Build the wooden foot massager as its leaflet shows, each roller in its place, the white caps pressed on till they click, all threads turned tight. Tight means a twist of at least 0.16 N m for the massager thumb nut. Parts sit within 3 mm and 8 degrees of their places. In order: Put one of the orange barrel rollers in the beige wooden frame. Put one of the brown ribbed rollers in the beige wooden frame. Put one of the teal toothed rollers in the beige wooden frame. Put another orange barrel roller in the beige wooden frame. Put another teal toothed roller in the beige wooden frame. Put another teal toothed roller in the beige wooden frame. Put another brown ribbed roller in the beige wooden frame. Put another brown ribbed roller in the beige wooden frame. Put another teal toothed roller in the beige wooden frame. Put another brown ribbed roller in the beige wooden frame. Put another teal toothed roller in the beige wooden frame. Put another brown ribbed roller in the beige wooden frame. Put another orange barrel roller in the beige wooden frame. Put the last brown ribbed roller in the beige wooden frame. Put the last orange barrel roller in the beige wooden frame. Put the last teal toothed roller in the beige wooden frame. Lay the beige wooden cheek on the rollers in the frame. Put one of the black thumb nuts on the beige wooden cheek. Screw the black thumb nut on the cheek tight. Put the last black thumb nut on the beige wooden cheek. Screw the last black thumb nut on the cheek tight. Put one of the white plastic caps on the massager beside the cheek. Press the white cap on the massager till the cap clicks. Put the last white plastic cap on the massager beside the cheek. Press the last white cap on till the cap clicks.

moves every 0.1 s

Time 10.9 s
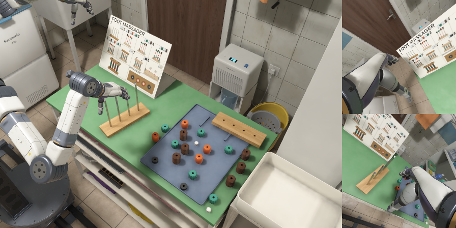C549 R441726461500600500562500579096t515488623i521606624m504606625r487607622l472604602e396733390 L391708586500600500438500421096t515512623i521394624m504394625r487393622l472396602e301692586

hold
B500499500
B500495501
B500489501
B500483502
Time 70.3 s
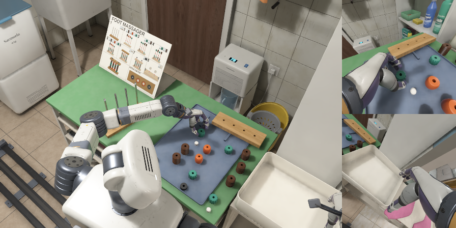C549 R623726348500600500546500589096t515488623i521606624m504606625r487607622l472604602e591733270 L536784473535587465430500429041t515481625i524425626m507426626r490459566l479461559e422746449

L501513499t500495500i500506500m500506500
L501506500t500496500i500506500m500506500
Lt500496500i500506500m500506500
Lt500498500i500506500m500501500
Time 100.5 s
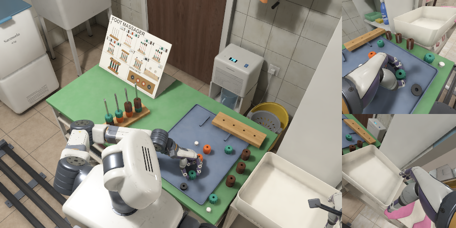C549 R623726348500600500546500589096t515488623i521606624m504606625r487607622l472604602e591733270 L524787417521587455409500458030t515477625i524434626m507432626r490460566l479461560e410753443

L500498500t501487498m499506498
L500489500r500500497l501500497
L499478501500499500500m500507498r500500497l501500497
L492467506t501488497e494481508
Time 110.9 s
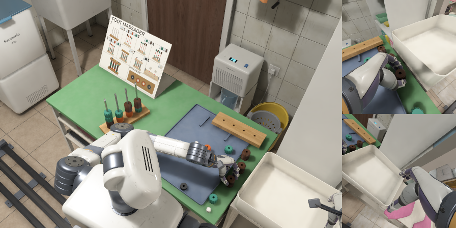C549 R623726348500600500546500589096t515488623i521606624m504606625r487607622l472604602e591733270 L564783410532587462424500435031t515477625i524432626m506431625r490460566l479461559e451753440

L500498500t501485496i499507498m500504498r500500497l500500497
L500489500t501485497i499508498m500507498
L498477502m500507498r500500497
L490467507r500500497l501500498e494481513
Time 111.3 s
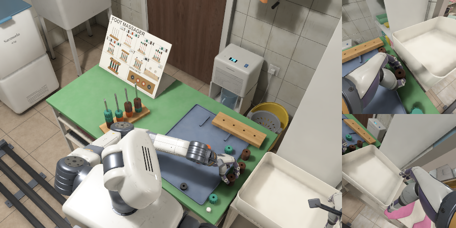C549 R623726348500600500546500589096t515488623i521606624m504606625r487607622l472604602e591733270 L563779410532587462424500435028t515475624i524433625m506431625r490460563l479461557e451752441

L479463514r500500497l501499498
L465466523r500500497l501499498
L456472529r500500497l500500498
L451476533
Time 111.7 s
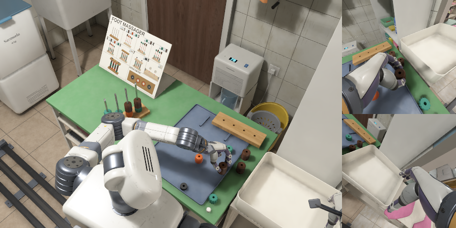C549 R623726348500600500546500589096t515488623i521606624m504606625r487607622l472604602e591733270 L552766417532587462424500435028t515475624i524433625m506431625r490460560l479460554e440745448

L452477532t502486497r500499497l500500498e447482514
L451477532e445481510
L452477532e445480506
L451477532r499499499l500499499e444480502
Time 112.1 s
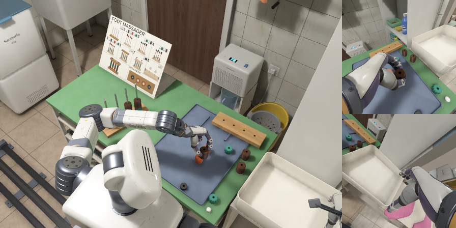C549 R623726348500600500546500589096t515488623i521606624m504606625r487607622l472604602e591733270 L533757429533587462424500435028t515475624i524433625m506431625r491459557l479460552e419738452

L451477533
L451477532
L452478532r500498499l500499499
L451478532
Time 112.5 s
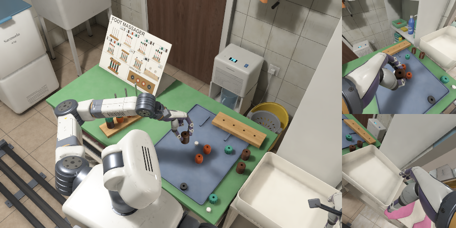C549 R623726348500600500546500589096t515488623i521606624m504606625r487607622l472604602e591733270 L513748442533587462424500435028t516475624i524433625m506431625r490458556l478459551e399731449

L451479533
L451481533
L450482534
L450484534
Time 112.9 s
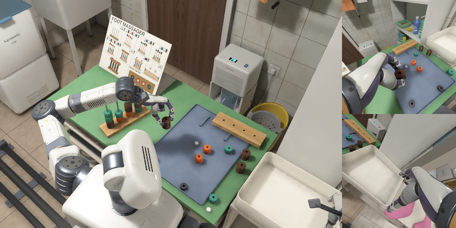C549 R623726348500600500546500589096t515488623i521606624m504606625r487607622l472604602e591733270 L494741455533587462424500435028t516475624i524433625m506431625r490457556l478458551e381725442

L450484533
L450485533
L450484533e475487482
L450485533e478487483
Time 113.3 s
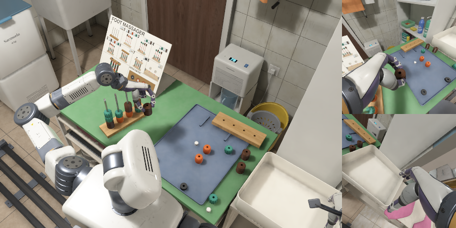C549 R623726348500600500546500589096t515488623i521606624m504606625r487607622l472604602e591733270 L474734467532587462424500435028t516475624i524433625m506431625r490457556l478458551e370720435

L449484534
L449485534
L450485533
L451485532
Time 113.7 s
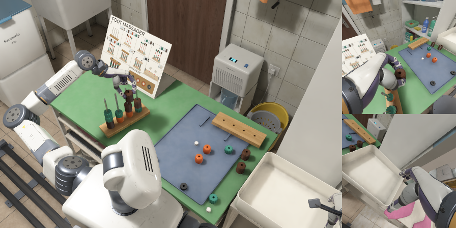C549 R623726348500600500546500589096t515488623i521606624m504606625r487607622l472604602e591733270 L454728480533587462424500435028t516475624i524433625m506431625r490457556l478458551e364717430

L456487529
L466497523
L479506514
L490508507
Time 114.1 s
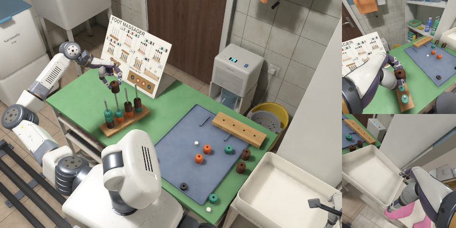C549 R623726348500600500546500589096t515488623i521606624m504606625r487607622l472604602e591733270 L440726489533586462424500435028t516475624i524433625m506431625r490457556l478458551e364716429

hold
hold
hold
L501504499501500501500
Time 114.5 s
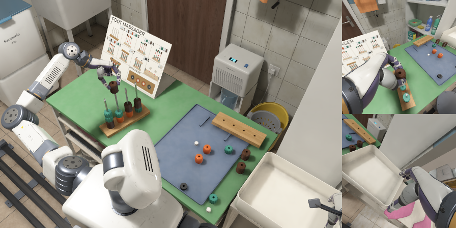C549 R623726348500600500546500589096t515488623i521606624m504606625r487607622l472604602e591733270 L439727490532587462424500435028t516475624i524433625m506431625r490457556l478458551e364716429

L501509499502500501500
L501511499
L500511500
L500513500
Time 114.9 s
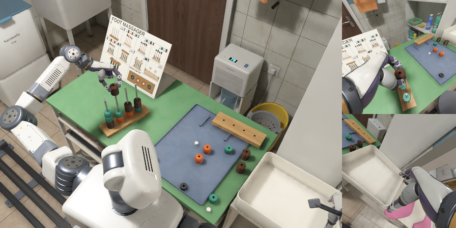C549 R623726348500600500546500589096t515488623i521606624m504606625r487607622l472604602e591733270 L439731490531588463424500435028t516475624i524433625m506431625r490457556l478458551e363717428

L500518500
L500530500
L500541500
L500550500
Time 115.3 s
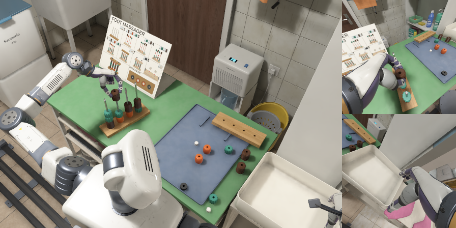C549 R623726348500600500546500589096t515488623i521606624m504606625r487607622l472604602e591733270 L439742490531587463424500435028t516475624i524433625m506431625r490457556l478458551e361718426

L500550500
L500543500
L500531500
L500516500
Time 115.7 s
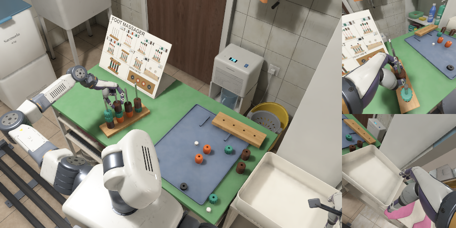C549 R623726348500600500546500589096t515488623i521606624m504606625r487607622l472604602e591733270 L439759490532587463424500435028t516475624i524433625m506431625r490457556l478458551e360720425

hold
hold
hold
L500500500t501493499i500504500m500504499
L500501500t499500500i500501500m500501500
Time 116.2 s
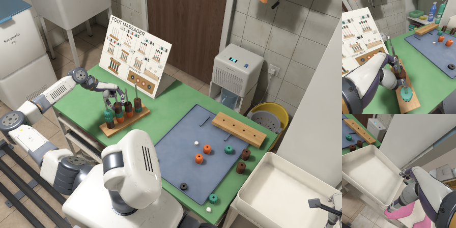C549 R623726348500600500546500589096t515488623i521606624m504606625r487607622l472604602e591733270 L439760490532587463424500435029t516475625i524433626m506431625r490457556l478458551e360720424

L500500500t500502500i500498500m500498500
L499497501t500504500i500496500m500495500
L495491506t500509500i500488500m500489500r500501502l500501501
L491483511i500490500m500492500r500503503l501503503e503497504
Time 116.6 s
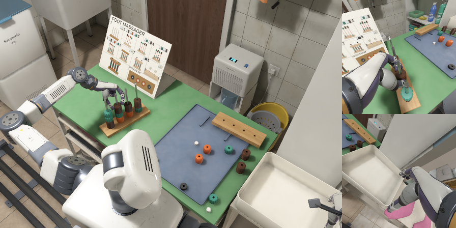C549 R623726348500600500546500589096t515488623i521606624m504606625r487607622l472604602e591733270 L438759490532587463424500435038t515480625i524428626m506425625r490457556l478458551e360720425

L487473516r500502506l500501504e505494507
L486463517t500502500r500501504l500501503e507494509
L493454511r500500503l500501506e509496511
L504448503r500499504
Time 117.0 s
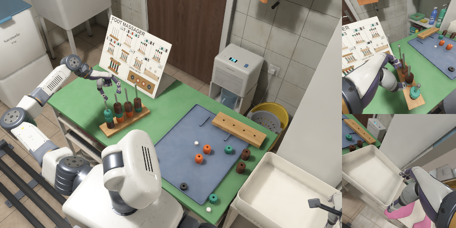C549 R623726348500600500546500589096t515488623i521606624m504606625r487607622l472604602e591733270 L434746496532587463424500435050t515486625i524421626m506421625r490460561l478460556e362719428

L522454493
L537465487r500500502
L549481482r500500502
L553495481r500501501
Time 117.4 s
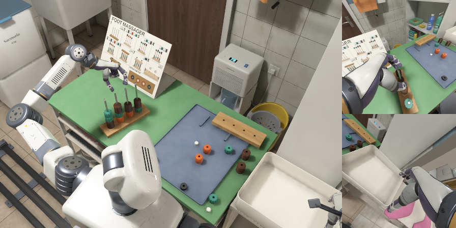C549 R623726348500600500546500589096t515488623i521606624m504606625r487607622l472604602e591733270 L446731492531588464424500435050t515486625i524421626m506421625r490459565l478461559e367718433

L555506480
L555510480
L555514480e519506514
L554517480
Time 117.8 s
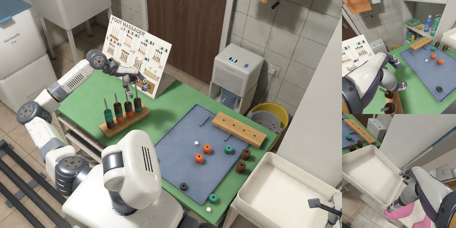C549 R623726348500600500546500589096t515488623i521606624m504606625r487607622l472604602e591733270 L467734485531588463424500435050t515486625i524421626m506421625r490460566l478461559e374721438

L553519480
L553521480
L552521481499500499500
L552521481
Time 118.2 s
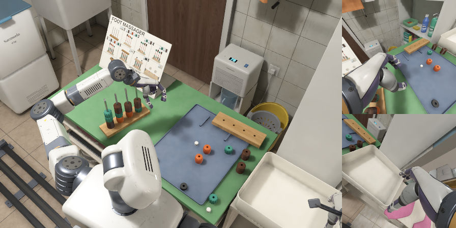C549 R623726348500600500546500589096t515488623i521606624m504606625r487607622l472604602e591733270 L488742477531587463424500435050t515486625i524421626m506421625r490460566l478461559e384725444

L552521481
L552521481e535509513
L552521481
L552520481
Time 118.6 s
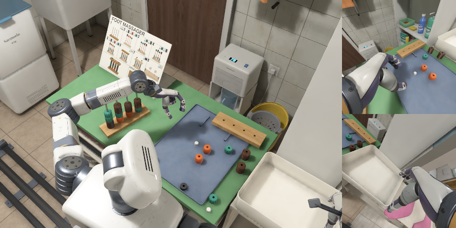C549 R623726348500600500546500589096t515488623i521606624m504606625r487607622l472604602e591733270 L509750470532587462424500435050t515486625i524421626m506421625r490460566l478461559e398729449

L553521481
L552521481
L552521481
L552521481e546510502
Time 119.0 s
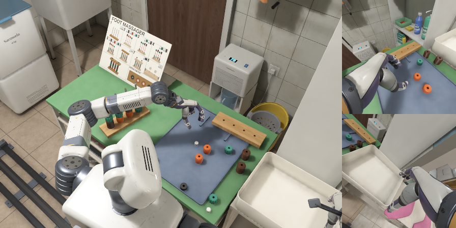C549 R623726348500600500546500589096t515488623i521606624m504606625r487607622l472604602e591733270 L530759463532587462424500435050t515486625i524421626m506421625r490460566l478461559e415735452

L552521481e546508500
L552521481
L552520481500500499500
L550521482
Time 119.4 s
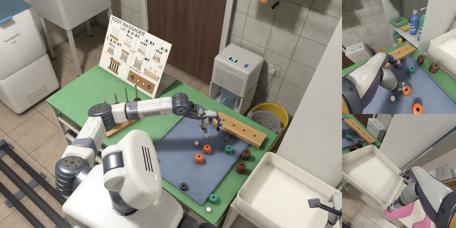C549 R623726348500600500546500589096t515488623i521606624m504606625r487607622l472604602e591733270 L550767455532587462424500436050t515486625i524421626m506421625r490460566l478461559e434738451

L545523483
L538526485
L524527491
L511526496
